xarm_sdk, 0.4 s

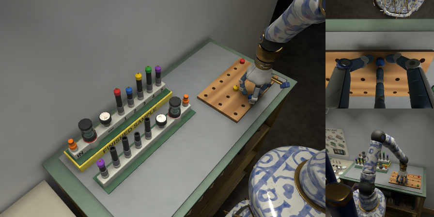R 408 -160 37, 1 0 -100, 41 91 1, 33, tips 0 -25 146, 21 12 146, -21 13 147. Base. Camera 123 524 770, 48 -42 -77, -66 -75 -1
arm.set_servo_cartesian([408.0, -160.0, 37.0, 179.6, 0.5, 155.6])
arm.set_gripper_position(197)
arm.move_thumb(0.0, -24.7, 146.3)
arm.move_index(21.0, 12.0, 146.1)
arm.move_middle(-21.0, 12.5, 146.8)
base.move(0.0, 0.0, 0.0)

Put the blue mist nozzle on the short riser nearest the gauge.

arm.set_servo_cartesian([408.1, -159.5, 37.5, 179.6, 0.6, 155.6])
arm.set_gripper_position(139)
arm.move_thumb(0.0, -19.4, 146.5)
arm.move_index(17.0, 10.0, 146.3)
arm.move_middle(-15.6, 9.3, 146.8)
